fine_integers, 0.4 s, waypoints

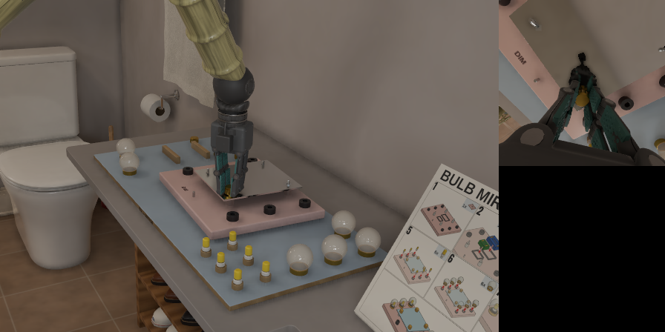R 685 -377 86, 0 0 -100, 46 -89 0, 20. Camera -125 -1363 652, 61 70 -38, 76 -65 4
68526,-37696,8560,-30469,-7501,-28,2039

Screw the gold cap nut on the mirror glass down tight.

68628,-37675,8535,-30764,6653,30,1187
